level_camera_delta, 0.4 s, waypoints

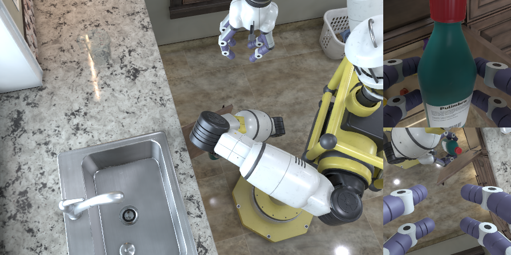R 243 953 775, 0 100 0, -99 0 11, 50, tips 29 -42 234, 29 34 233, -29 34 233, -29 -34 233. L 208 1581 684, -82 58 2, 13 14 98, 71, tips 29 49 234, 29 -48 234, -29 -50 234, -29 51 234. Camera 2199, 6 90 43, 100 -7 0

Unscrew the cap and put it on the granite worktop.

R485527499500551500502t500504501i500505501m500505501r500495501 L486374579508549495486t500474493i500535490m500537489r500462489
